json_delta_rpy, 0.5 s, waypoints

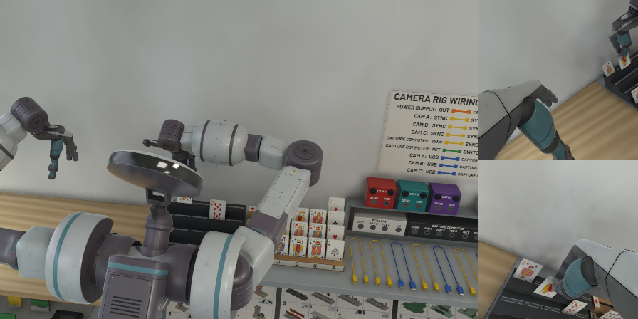R 682 82 195, -5 -7 -100, 99 -16 -4, 0, tips 21 49 153, 25 66 155, 9 54 86. L 490 450 305, 0 0 -100, -100 0 0, 119, tips 21 14 152, 30 -130 154, 6 -130 154. Camera -953 -417 1117, 88 16 -44, 20 -98 4

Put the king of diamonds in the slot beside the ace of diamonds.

{"right": {"position": {"x": 40.0, "y": -157.1, "z": 39.7}, "rotation": {"roll": -0.2, "pitch": 2.5, "yaw": -0.5}, "thumb": {"thumb_x": 0.9, "thumb_y": 3.2, "thumb_z": -0.8}, "index": {"index_x": 0.5, "index_y": -3.6, "index_z": -1.0}, "middle": {"middle_x": 0.0, "middle_y": 0.0, "middle_z": -0.2}}, "left": {"position": {"x": 0.1, "y": -0.2, "z": -0.3}}}
